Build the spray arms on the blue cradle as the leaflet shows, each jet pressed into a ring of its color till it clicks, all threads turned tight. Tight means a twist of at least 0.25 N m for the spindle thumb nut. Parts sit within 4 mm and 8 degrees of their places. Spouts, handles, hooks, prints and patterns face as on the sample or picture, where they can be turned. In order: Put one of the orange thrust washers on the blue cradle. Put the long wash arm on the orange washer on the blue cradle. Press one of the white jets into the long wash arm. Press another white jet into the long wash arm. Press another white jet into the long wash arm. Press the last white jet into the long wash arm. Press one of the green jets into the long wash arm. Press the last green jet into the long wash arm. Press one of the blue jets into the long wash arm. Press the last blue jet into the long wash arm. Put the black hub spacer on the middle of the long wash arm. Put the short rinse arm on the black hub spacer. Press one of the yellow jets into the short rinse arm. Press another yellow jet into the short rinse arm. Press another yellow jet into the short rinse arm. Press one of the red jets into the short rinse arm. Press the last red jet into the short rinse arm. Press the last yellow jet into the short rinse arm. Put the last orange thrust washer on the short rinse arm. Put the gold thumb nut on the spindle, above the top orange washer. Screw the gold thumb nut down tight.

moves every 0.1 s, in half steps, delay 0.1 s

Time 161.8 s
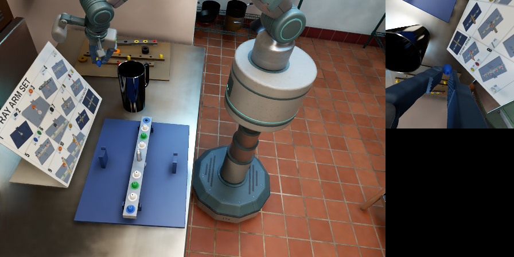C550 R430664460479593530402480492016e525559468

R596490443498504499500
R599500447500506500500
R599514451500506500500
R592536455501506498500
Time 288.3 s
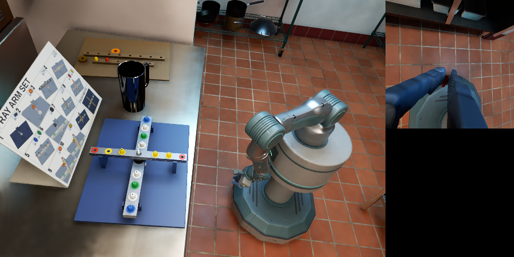C550 R587830444473591532538480590011e580684407

R462396469504494522500
R462396469504494522500
R462396469504496522500
R461396467504496522500
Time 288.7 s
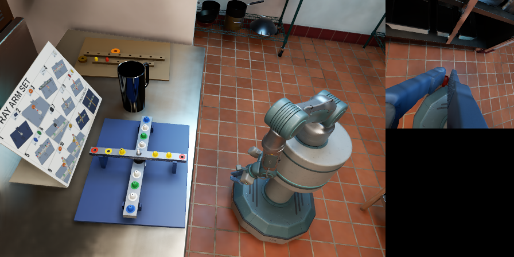C550 R579809437458585533538483591011e591664404

R461396467507496521500
R462396469507496521500
R462396469504496522500
R463396468504496522500
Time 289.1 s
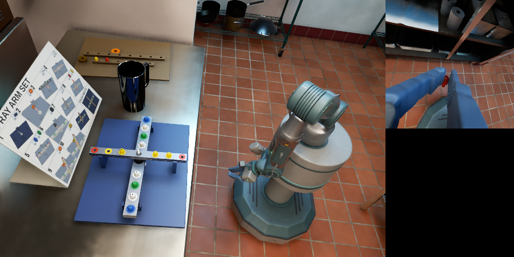C550 R571787430445576535538485592011e604646406

R463396468504498522500
R463396468504498522500
R462394469504496522500
R463394468504496522500
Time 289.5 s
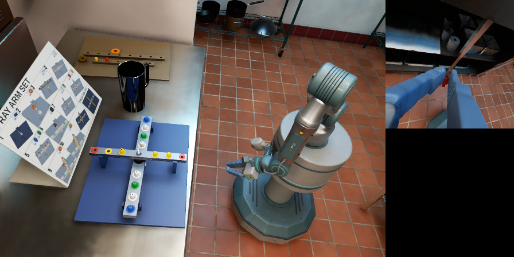C550 R564769424435567535538488592011e616631411

R463394468504498524500
R463394468504498524500
R463394468504498522500
R463394468504498522500
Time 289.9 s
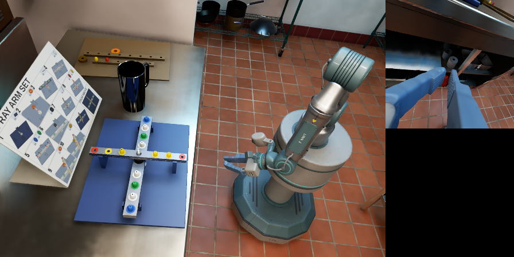C550 R556747417425555535537492593011e626622418

R464396469504498522500
R465394467504498524500
R465394467504498524500
R464394469504498522500
